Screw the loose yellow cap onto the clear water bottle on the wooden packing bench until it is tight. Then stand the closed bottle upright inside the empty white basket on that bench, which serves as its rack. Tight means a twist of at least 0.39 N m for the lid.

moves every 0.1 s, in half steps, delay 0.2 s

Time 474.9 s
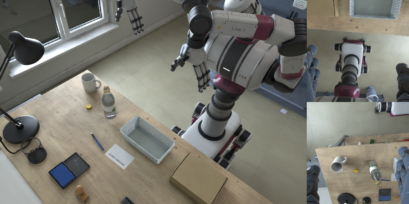C547 R472640511500600500575500434126t500425645i523574647m500574647r477574647e545594481 L538642419500600500425500566126t500576645i523426647m500426647r477426647e617594416

hold
Ri500503499r500503499
Ri500511495r500511495
Ri500517491r500517491
Ri500520489r500520489
Ri500514491r500514491
Ri500513490r500513490
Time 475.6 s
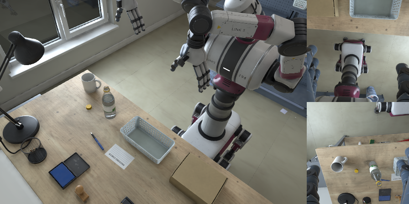C547 R472640511500600500575500434126t500425645i523589639m500574647r477589639e545594481 L538642419500600500425500566126t500576645i523426647m500426647r477426647e617594416

Ri500506495r500506495
Ri500509492r500509492
hold
R499506498i500504496r500504496 L500506500e500498511
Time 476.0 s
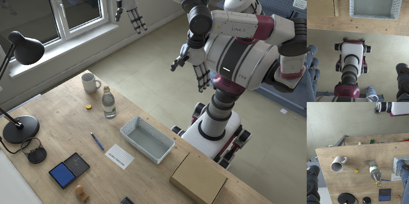C547 R472640511500600500575500434126t500424645i523599633m500574647r477599633e545594481 L538642419500600500425500566126t500576645i523426647m500426647r477426647e617594416

R497518499i500503497r500503497e493522488 L499520498e498500531
R497534497502500499500i500503497r500503497e487542479 L497536497502500499500e496512543
R496550495i500503498r500503498e485554474 L494550496e494524544
R495560493501500497500e484556472 L495560493e492530538
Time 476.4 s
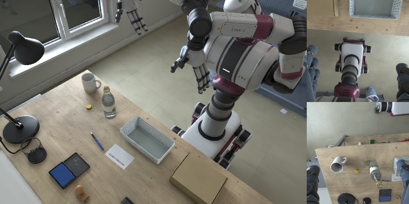C547 R472644511500600501575500434126t500424645i523600632m500574647r477600632e543598478 L538646419500600501425500566126t500576645i523426647m500426647r477426647e617595421

R498558496i500503497r500503497e484554472 L498558496499500498500e493532531
R500548500i500501499r500501499e487550475 L499548498e494534511
R500544500i500501499r500501499e488546477 L498544501502500499500e499538477
R499540498e486546478 L500542500e504542446
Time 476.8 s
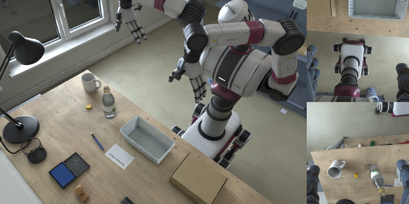C547 R471656510501600501575500434126t500424645i523602629m500574647r477602629e540610473 L537658418501600501425501566126t500576645i523426647m500426647r477426647e615602427

R499540498e486546476 L501542497e504548427
R501540502e486544478 L503538501e502552421
R504536505e489542479 L502534504498500501500e499554425
R504524505498500501500e488540481 L504522505e497552436
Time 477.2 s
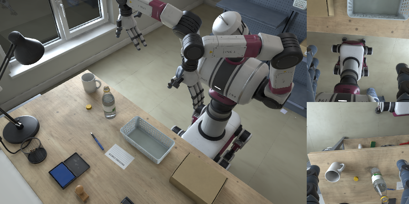C547 R471665510501600501575500434126t500424645i523603629m500574647r477603629e537619468 L537667418501600502425500566126t500576645i523426647m500426647r477426647e616611413

R507508506499500503500e494524490 L507506506498500501500e500534459
R505500507 L505496507499500503500
hold
hold
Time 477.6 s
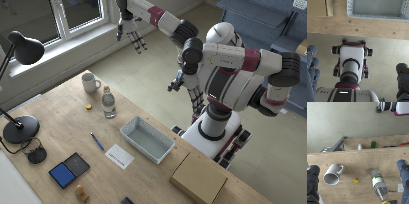C547 R472668511500600500575500434126t500424645i523603629m500574647r477603629e536625466 L538670419500600500425500566126t500576645i523426647m500426647r477426647e616618404

hold
hold
R493506494500496500500t500506500m500494500 L497504499506504500500t500494500i500506500m500506500r500506500
R486512488498490501500t500512500m500488500e484514487 L494506502515510500500t500488500i500512500m500512500r500512500
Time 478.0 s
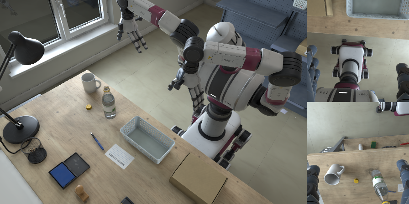C547 R472668511500600501575500434126t500424645i523603629m500574647r477603629e536625466 L538670419500600500425500566126t500576645i523426647m500426647r477426647e616618404

R471526471500480500500e470530474 L484516498527518502500t500488500i500512500m500512500r500512500
R456540457502470499500t500510499m500490499e460542467 L477524497536526504500t500490500i500511500m500511500r500511500
R443550446500460500500t500508499m500489499e461538473 L471530499548536511500t500493500i500504500m500504500r500504500
R432558440500452500500t500507500m500489500 L468534502555540518500t500494500i500504500m500504500r500504500
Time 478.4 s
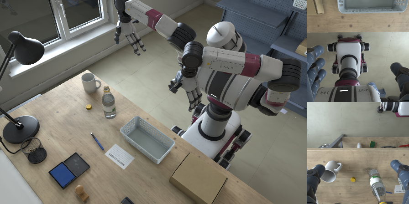C547 R467673506500600501583500445107t500436645i523603629m500561647r477603629e531630461 L535673420500599517434487574107t500564645i523439647m500439647r477439647e614623396

R427564433500446500500t500506500m500488500 L464536502557540528500t500495500i500504500m500504500r500504500
R423570428498444501500t500506500m500487500 L462536503558538535500t500498501e490596407
R420570427498444501500t500507500m500488500 L460532503556532542500t500502499i500502500m500502500r500502500e492604412
R421568429498446501500t500508500m500488500 L461526505554526547500t500498499i500501500m500501500r500501500e495602424
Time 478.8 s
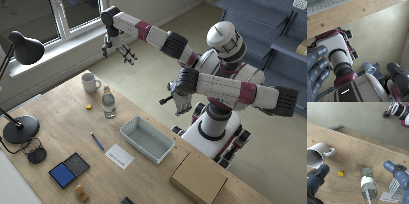C547 R452685493501600500598499479086t500443645i523603629m500547647r477603629e523636459 L528679421494583555463447576097t500558646i523444647m500444647r477444647e610640377

R426566431499446503500t500509500m500490500 L463520509549520551500t500490500i500506500m500506500r500506500e502600436
R429568434499444503500t500509500m500495500 L462518512546514553500t500498500i500501500m500501500r500501500e500608444
R433568437499444503500t500510500m500496500 L460518512542506554500t500493500i500504500m500504500r500504500
R435570443498444501500t500509500 L460520512538498556500t500503500i500498500m500498500r500498500
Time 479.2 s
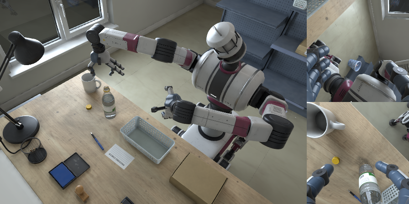C547 R436699478501600501598499518066t500451645i523603629m500535647r477603629e513643459 L520683424481553582498416554089t500554646i523447647m500447647r477447647e609661364

R442566448498444501500t500509500 L460516514534492555500
R450564453499446503500t500501500m500495500 L462514513529488553500
R458564461499452503500t500511498i500496503m500481496r500496503 L460516514521482550500
R465560469498458501500t500505500i500500501m500499500r500500501 L460518514517478547500
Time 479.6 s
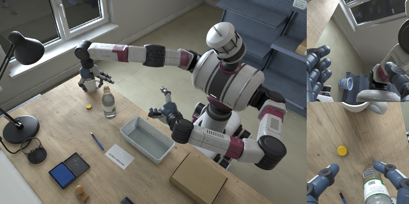C547 R424713468501600501583499555055t500460645i523603629m500533647r477603629e503652461 L511686427463520591532411533092t500556646i523446647m500446647r477446647e610682357

R476550478498468501500t500505500m500504501 L461516516512474545500
R483538485499478503500i500502498r500502498 L461514516504470542500e498586505
R492526492499488503500 L463512515497468536500
R497516497m500502500 L461512516494466533500
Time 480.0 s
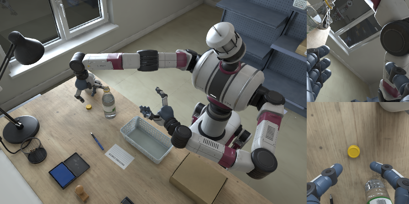C547 R418724462500600500568499574048t500465645i523602630m500531647r477602630e497658461 L502688430444498583553423534093t500556646i523446647m500446647r477446647e609701357

R500508500 L460512519488466529500
R500504500500500500500 L459514517482468525500
L461512516474468521500
L459512517471468519500
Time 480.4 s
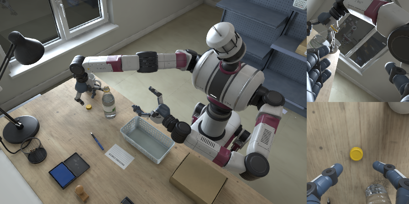C547 R418726462500600500566500575050t500465645i523602629m500533647r477602629e497659461 L493691433428490568558439553093t500557646i523446647m500446647r477446647e607708359

L459510517468470516500t500500499
L459512517466474512500
L461510516463476509500
L463512515462478507500
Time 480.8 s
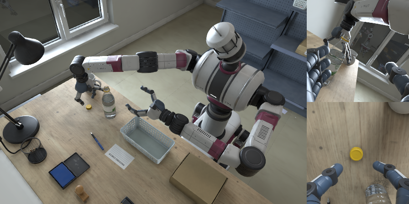C547 R418726462500600500566500575050t500465645i523602629m500533647r477602629e497659461 L485693436416494554551460576093t500556645i523446647m500446647r477446647e600697361

L469512513462480503500
L472516511463484500500
L475516508466488497500
L479518507472492496500
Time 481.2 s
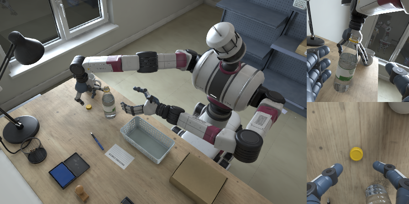C547 R418726462500600500566500575050t500465645i523602629m500533647r477602629e497659461 L478696439409504542541485590093t500556645i523446647m500446647r477446647e593676369

L485514506479494496500
L489514505486496497500
L493508503493498499500
L494506502
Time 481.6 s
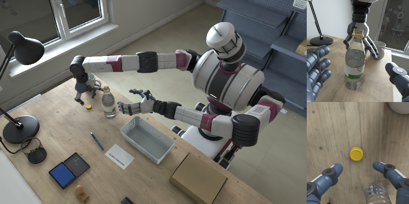C547 R418726462500600500566500575050t500465645i523602629m500533647r477602629e497659461 L474700440408512536536499593093t500556645i523446647m500446647r477446647e589666376

L498504501499500498500
hold
hold
L500500500
